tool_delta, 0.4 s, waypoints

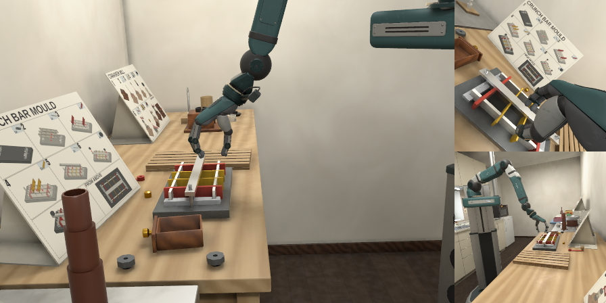R -51 300 1122, 0 100 0, -100 0 1, 40, tips 15 19 124, 24 74 125, 6 74 125. Base. Camera 412, -1 26 97, 100 5 0

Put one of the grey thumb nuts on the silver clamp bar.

R501500500500500499501t500500500i500500500m500500500 B540503589
